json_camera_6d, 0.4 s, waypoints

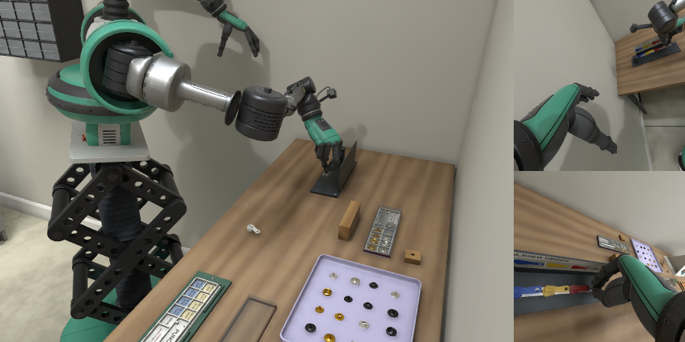R 198 -18 1176, 1 89 46, 58 37 -72, 4, tips 14 37 124, 23 53 125, 5 59 125, -10 43 56, -22 42 51. L -63 -390 1384, 0 88 47, -100 1 0, 96, tips 15 12 123, 21 -106 124, 4 -106 125, -13 -107 122, -28 -104 102. Base. Camera 597, -1 -89 -46
{"right": {"position": [0.198, -0.018, 1.176], "rotation": [0.814, -0.281, 0.509, 0.581, 0.371, -0.724], "gripper": 0.004, "thumb": [0.014, 0.037, 0.124], "index": [0.023, 0.053, 0.125], "middle": [0.005, 0.059, 0.125], "ring": [-0.010, 0.043, 0.056], "little": [-0.022, 0.042, 0.051]}, "left": {"position": [-0.063, -0.390, 1.384], "rotation": [0.005, 0.466, -0.885, -1.000, 0.006, -0.002], "gripper": 0.096, "thumb": [0.015, 0.012, 0.123], "index": [0.021, -0.106, 0.124], "middle": [0.004, -0.106, 0.125], "ring": [-0.013, -0.107, 0.122], "little": [-0.028, -0.104, 0.102]}, "base": [0.000, 0.000, 0.000]}

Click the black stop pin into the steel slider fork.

{"right": {"position": [0.198, -0.013, 1.179], "rotation": [0.814, -0.281, 0.509, 0.581, 0.371, -0.725], "gripper": 0.000, "thumb": [0.013, 0.054, 0.117], "index": [0.022, 0.049, 0.123], "middle": [0.005, 0.046, 0.119], "ring": [-0.010, 0.043, 0.055], "little": [-0.021, 0.042, 0.051]}, "left": {"position": [-0.063, -0.391, 1.384], "rotation": [0.017, 0.465, -0.885, -1.000, 0.008, -0.015], "gripper": 0.096, "thumb": [0.015, 0.012, 0.123], "index": [0.021, -0.106, 0.124], "middle": [0.004, -0.106, 0.125], "ring": [-0.013, -0.107, 0.122], "little": [-0.028, -0.104, 0.102]}, "base": [0.000, 0.000, 0.001]}
